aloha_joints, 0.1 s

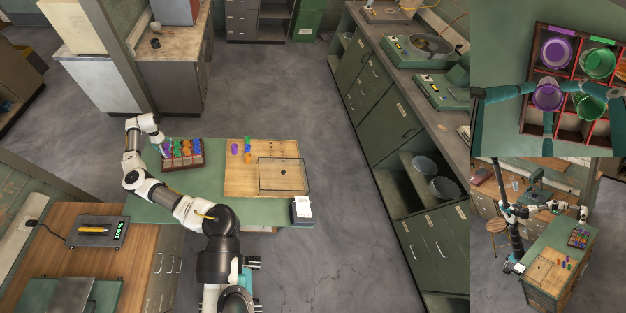R joints 79 20 90 51 -79 -86 115, 443 -720 64, 0 0 -100, -99 12 0, 42, tips 0 -27 199, 24 14 199, -24 14 199. Torso joints 467. Base. Head -88 58. Camera -19 -80 1079, 2 -52 -85, -100 -3 0
[1.374, 0.353, 1.570, 0.898, -1.382, -1.503, 2.005, 0.24, 0.000, -0.027, 0.199, 0.024, 0.014, 0.199, -0.024, 0.014, 0.199, 0.467, 0.000, 0.000, 0.000, -1.537, 1.013]

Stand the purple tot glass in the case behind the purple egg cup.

[1.402, 0.346, 1.547, 0.925, -1.394, -1.532, 1.990, 0.25, 0.000, -0.028, 0.199, 0.024, 0.015, 0.199, -0.024, 0.014, 0.199, 0.468, 0.000, 0.000, 0.000, -1.536, 1.013]
